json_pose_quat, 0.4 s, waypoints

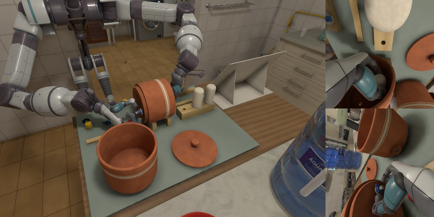R 775 132 113, 5 100 -1, 79 -5 -61, 29, tips 24 24 134, 24 92 135, 9 55 92. L 776 250 121, 49 -86 -17, 30 -2 95, 42, tips 21 -27 153, 30 -88 154, 6 -90 154. Base. Camera 1372 -52 656, -68 35 -64, 44 90 2
{"right": {"position": [0.775, 0.132, 0.113], "rotation": [0.622, -0.646, -0.300, -0.326], "gripper": 0.029, "thumb": [0.024, 0.024, 0.134], "index": [0.024, 0.092, 0.135], "middle": [0.009, 0.055, 0.092]}, "left": {"position": [0.776, 0.250, 0.121], "rotation": [0.639, 0.708, 0.289, 0.083], "gripper": 0.042, "thumb": [0.021, -0.027, 0.153], "index": [0.030, -0.088, 0.154], "middle": [0.006, -0.090, 0.154]}, "base": [0.000, 0.000, 0.000]}

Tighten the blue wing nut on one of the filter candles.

{"right": {"position": [0.775, 0.107, 0.113], "gripper": 0.039, "thumb": [0.021, 0.016, 0.146], "index": [0.022, 0.101, 0.148]}, "left": {"rotation": [0.640, 0.707, 0.289, 0.083], "gripper": 0.027, "thumb": [0.024, -0.056, 0.146], "index": [0.030, -0.068, 0.149], "middle": [0.007, -0.079, 0.151]}}
